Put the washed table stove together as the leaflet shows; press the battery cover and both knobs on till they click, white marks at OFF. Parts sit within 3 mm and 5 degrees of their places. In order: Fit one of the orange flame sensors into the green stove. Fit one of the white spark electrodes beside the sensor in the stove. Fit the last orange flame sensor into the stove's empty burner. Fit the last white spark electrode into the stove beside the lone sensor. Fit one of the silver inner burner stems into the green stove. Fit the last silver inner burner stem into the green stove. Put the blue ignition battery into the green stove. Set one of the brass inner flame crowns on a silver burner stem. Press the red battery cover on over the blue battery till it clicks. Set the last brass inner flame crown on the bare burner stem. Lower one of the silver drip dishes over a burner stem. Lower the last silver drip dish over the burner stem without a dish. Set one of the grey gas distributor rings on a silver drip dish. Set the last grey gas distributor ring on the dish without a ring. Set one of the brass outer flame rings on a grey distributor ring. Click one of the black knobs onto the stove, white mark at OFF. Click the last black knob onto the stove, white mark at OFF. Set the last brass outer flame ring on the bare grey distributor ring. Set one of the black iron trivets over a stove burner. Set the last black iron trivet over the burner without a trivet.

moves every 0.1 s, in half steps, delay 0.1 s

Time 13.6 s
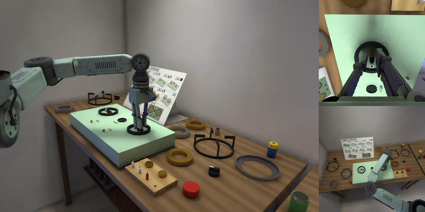C518 R482588447500600500423500436020e393537439

hold
R500484500
R502468498
R502452487500498500500
R501446473500494500500
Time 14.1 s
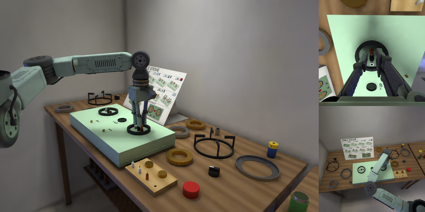C518 R482585446500600500423500436020e393535439

R500454445500490500500
R501472418500490500500
R502490404498490500500
R504504400498488500500
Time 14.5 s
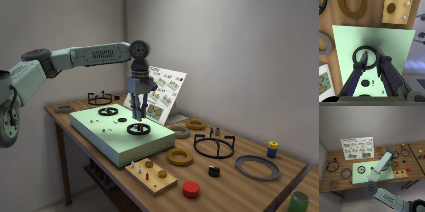C518 R482576433500600501427500431020e393529437

R504514400498488500500
R501518398498488500500
R502524404498488500500
R503532406500488500500
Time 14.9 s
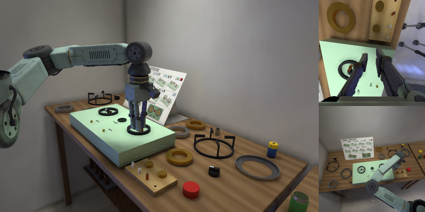C518 R483578415500600500433500426020e396527437

R503544416498490498500
R501554427498490498500
R499554453498492500500
R501546475498494500500
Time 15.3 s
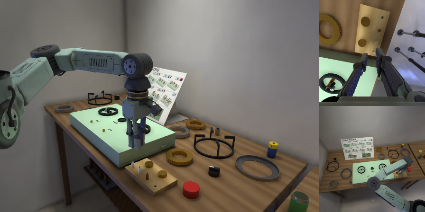C518 R483587397500600500439500421020e402527437

R502530491
R499516496500498500500
R500506498
R500502500
